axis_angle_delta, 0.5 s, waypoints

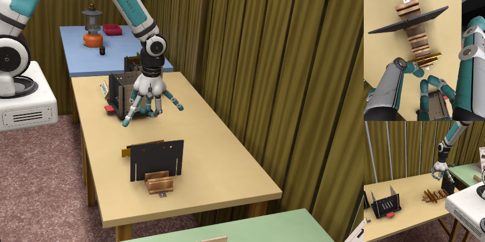R 472 -12 1017, -2 6 -100, -21 98 6, 14, tips 0 -15 133, 112 -36 130, 9 12 133, -9 12 132, -113 -36 129. Base. Camera -4 -1126 1637, 42 78 -47, 89 -45 7

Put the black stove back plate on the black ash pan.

position: -0.8 -10.2 -1.6; rotation: -0.01 -0.02 -1.00 19.1; gripper: 1.4; thumb: 0.0 0.0 0.0; index: 0.2 -0.1 -0.2; middle: 0.0 0.0 0.0; ring: 0.0 0.0 0.0; little: 0.0 0.0 0.0
base: 0.0 0.0 0.0
